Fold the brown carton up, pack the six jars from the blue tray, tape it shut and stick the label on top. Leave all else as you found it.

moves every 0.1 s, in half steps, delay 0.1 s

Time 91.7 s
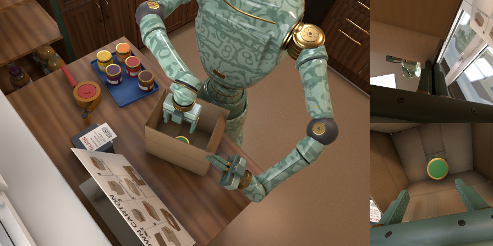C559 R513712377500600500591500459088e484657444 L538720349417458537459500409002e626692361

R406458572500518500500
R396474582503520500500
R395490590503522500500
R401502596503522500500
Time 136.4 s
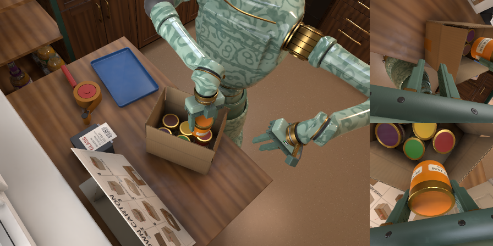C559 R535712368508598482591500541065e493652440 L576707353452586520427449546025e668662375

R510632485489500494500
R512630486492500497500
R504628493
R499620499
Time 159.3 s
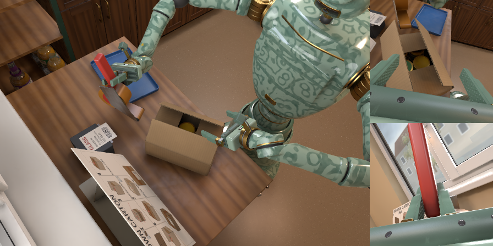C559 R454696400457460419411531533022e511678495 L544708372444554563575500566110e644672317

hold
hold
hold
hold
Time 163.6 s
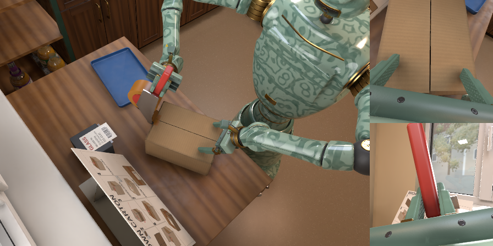C559 R502684382484461409414461532022e511670494 L541735373440572534550501587110e631661324

R593546465517498547500
R566546477512498533500
R547542483506498519500e498520477
R547526483e499532482 Le493498504
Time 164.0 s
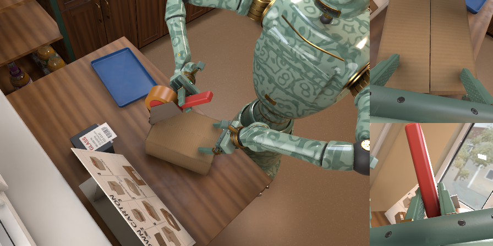C559 R520693375497469405432431525023e510673488 L541736373440572534550501587110e630661324

R552510482499500496504
R537500487
R511500495499500493504 L503510500500498497500
hold
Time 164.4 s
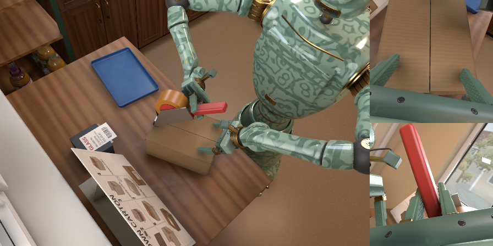C559 R529695372498470405434429524024e510676485 L541736373440572534550501587110e630660324

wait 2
R497502500
hold
R497500500497500494500
hold
L503506500
L503492500
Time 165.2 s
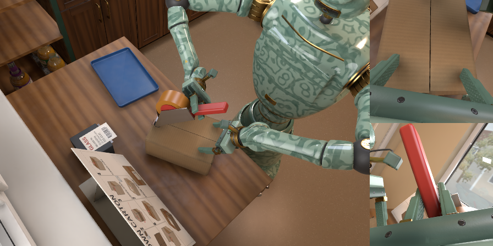C559 R529695372498470404434429524024e510676485 L541736373440572534550501587110e630660324

L500478497499500496460
L493476487497512497460
L486484480496522496460
R499502501 L485492473496528496460e507554488
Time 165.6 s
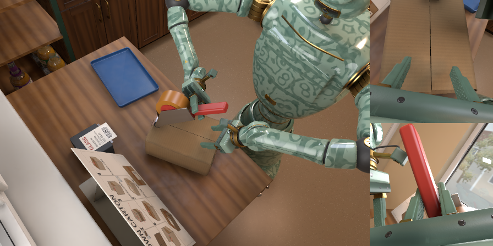C559 R528695372498470405434429524024e510676485 L540732371445575537556501583065e631660324

L484494471496532496460e505562490
L480496461504538502486
L475498453511546509500
L476506451517544515500
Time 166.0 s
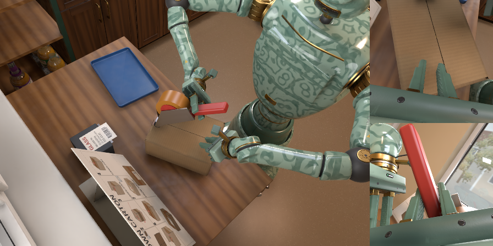C559 R529695372498470405434429524024e510676485 L536731363457573553576499564020e630675323

L480514461519536518500
L489526477512520513500
R500502503 L495534491
R524504494497500497500 L499524499
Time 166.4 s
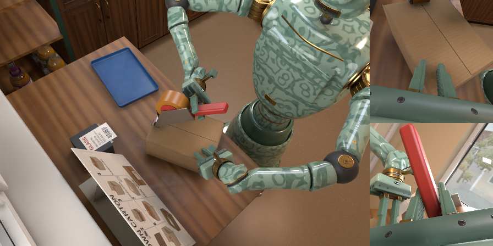C559 R529695372498470405434429524024e510676485 L533736358461564566586500551020e625685327

R552506482499500499500 L500512500
R569508474500500500500
R570508472500500500500
R570508475500500500500e509518445
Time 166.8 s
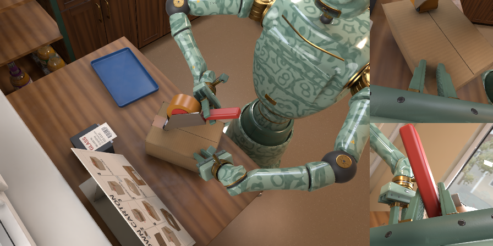C559 R542696367499471404437426523024e511679476 L533736358461563567586500551020e625685327

R570508475501500501500
R572508474501500501500
R570508472501500501500
R572508474501500501500
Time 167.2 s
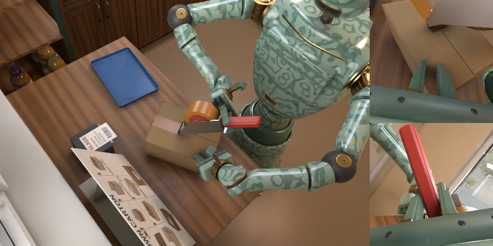C559 R555698363500473404440423522024e512681467 L533736358461563567586500551020e625685327

R572506474500500500500e523522437
R572506474500500503500e527526439
R572508474500500503500e530528442
R572508474501500501500e533524442
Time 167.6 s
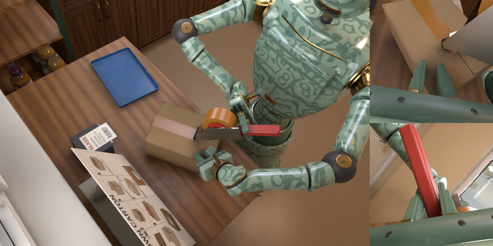C559 R572700356501474403444420520024e519687451 L533736358461563567586500551020e625685327

R570506475501500501500e536526445
R564510478501500504500e534522452
R554514482503500509500e531516460
R541520486503500509500
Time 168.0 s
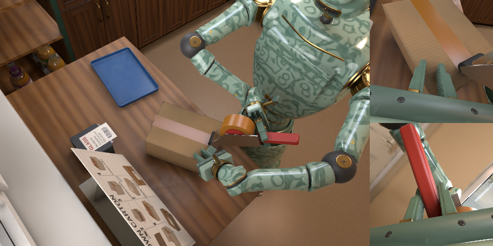C559 R586702352503477403448417519024e526691441 L533736358461563567586500551020e625685327

R531528490503500509500
R517534495503500506500
R504534499
R487524504499498496504
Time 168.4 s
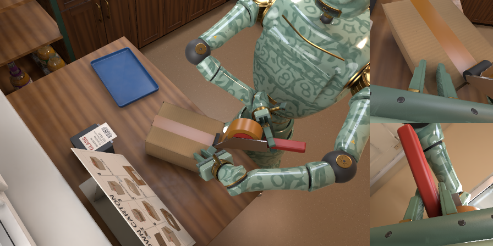C559 R590708350504479402455412517025e529692437 L533736358461563567586500551020e625685327

R478514509
R481504506499500493504
R491502503
hold
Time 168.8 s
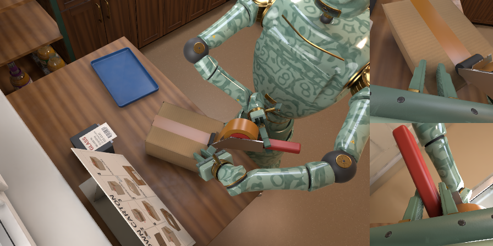C559 R588710351505480402456412516027e528693439 L533736358461563567586500551020e625685327

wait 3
R491500503
R490500504
R491500503
hold
